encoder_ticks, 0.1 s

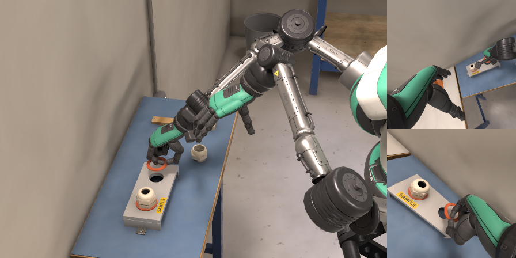R joints -50 144 46 89 81 -45 64, 644 -197 77, -1 0 -100, 100 -9 -1, 0, tips 17 35 106, 19 54 108, 6 45 64, -10 42 58, -22 42 52. L joints 130 23 -80 94 84 -98 70, 487 0 344, 0 0 -100, -100 0 0, 96, tips 15 12 123, 21 -106 124, 4 -106 125, -13 -107 122, -28 -104 102. Torso joints 210. Camera 541 1156 1243, 1 -79 -61, -100 1 -3
1479,3687,2572,3064,2975,1535,2774,0,17,35,106,19,54,108,6,45,64,-10,42,58,-22,42,52,3523,2312,1142,3117,3006,932,2842,96,15,12,123,21,-106,124,4,-106,125,-13,-107,122,-28,-104,102,210

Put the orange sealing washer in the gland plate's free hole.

1458,3689,2592,3063,2955,1528,2789,0,18,38,104,20,50,106,6,45,64,-10,41,58,-21,41,52,3522,2313,1142,3119,3006,933,2843,96,15,12,123,21,-106,124,4,-106,125,-13,-107,122,-28,-104,102,211
